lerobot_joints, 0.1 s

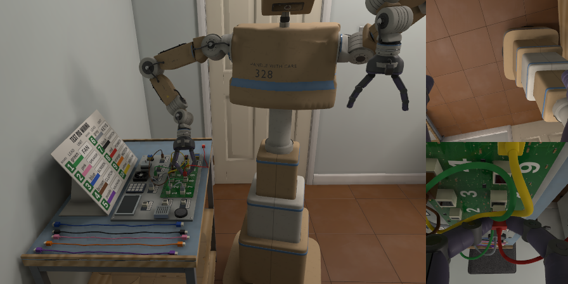R joints 23 78 -100 121 30 -29 -28, 277 -361 56, 62 18 -76, -24 97 4, 10, tips 0 -11 145, 0 15 147. L joints 143 35 -122 104 -84 40 -121, 360 303 416, 0 0 -100, 0 -100 0, 126, tips 0 75 146, 0 -74 147. Torso joints 660. Base. Camera 1364 98 772, -86 -26 -45, -27 96 -5
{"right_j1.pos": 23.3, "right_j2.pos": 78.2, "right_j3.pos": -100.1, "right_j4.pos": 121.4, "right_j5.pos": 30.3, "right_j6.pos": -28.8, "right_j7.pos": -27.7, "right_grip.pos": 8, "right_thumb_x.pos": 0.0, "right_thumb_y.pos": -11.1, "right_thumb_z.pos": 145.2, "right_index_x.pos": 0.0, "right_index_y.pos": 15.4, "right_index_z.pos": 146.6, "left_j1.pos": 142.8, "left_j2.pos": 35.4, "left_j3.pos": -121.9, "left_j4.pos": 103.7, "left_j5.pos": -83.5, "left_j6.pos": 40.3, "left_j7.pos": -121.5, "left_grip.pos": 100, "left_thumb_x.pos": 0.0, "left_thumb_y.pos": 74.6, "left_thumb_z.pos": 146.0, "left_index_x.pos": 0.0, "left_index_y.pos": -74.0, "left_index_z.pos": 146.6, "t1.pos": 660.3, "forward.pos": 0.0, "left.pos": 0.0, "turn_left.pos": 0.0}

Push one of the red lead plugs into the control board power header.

{"right_j1.pos": 23.0, "right_j2.pos": 77.3, "right_j3.pos": -100.1, "right_j4.pos": 120.1, "right_j5.pos": 30.4, "right_j6.pos": -28.5, "right_j7.pos": -27.5, "right_grip.pos": 0, "right_thumb_x.pos": 0.0, "right_thumb_y.pos": 2.7, "right_thumb_z.pos": 138.8, "right_index_x.pos": 0.0, "right_index_y.pos": -7.7, "right_index_z.pos": 135.5, "left_j1.pos": 142.8, "left_j2.pos": 35.4, "left_j3.pos": -121.9, "left_j4.pos": 103.7, "left_j5.pos": -83.5, "left_j6.pos": 40.3, "left_j7.pos": -121.5, "left_grip.pos": 100, "left_thumb_x.pos": 0.0, "left_thumb_y.pos": 74.6, "left_thumb_z.pos": 146.0, "left_index_x.pos": 0.0, "left_index_y.pos": -74.0, "left_index_z.pos": 146.6, "t1.pos": 660.3, "forward.pos": 0.0, "left.pos": 0.0, "turn_left.pos": 0.0}
